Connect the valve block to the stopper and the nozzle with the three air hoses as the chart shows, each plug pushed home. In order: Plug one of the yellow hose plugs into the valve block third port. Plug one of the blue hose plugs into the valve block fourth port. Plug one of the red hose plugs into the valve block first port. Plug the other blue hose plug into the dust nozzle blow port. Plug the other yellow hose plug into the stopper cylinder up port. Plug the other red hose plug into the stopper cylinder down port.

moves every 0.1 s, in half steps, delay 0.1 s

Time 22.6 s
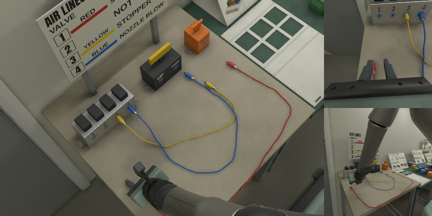C563 R460784336447571546565500576029e532667279

R499508475e498506480
Re500502494
hold
hold
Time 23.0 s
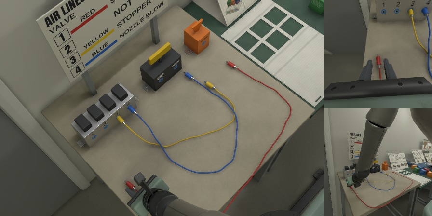C563 R460785332446570547565500576029e532668274

R493510504500496500500
R488522510501494502500
R489528514501496502500
R490528509500496500500
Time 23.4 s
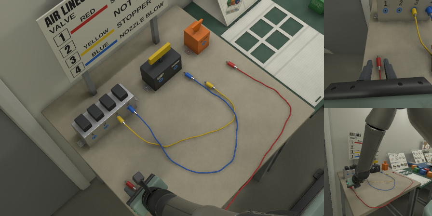C563 R459788333445570545563500577029e530669277

R492524507
R495518506
R499510502
hold
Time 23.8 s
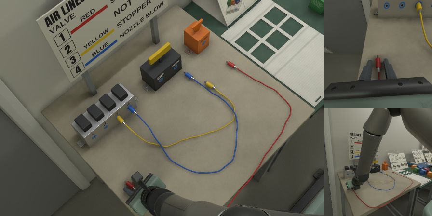C563 R457793334444570545562500578029e526673280

hold
R499500498500500500471
hold
hold
hold
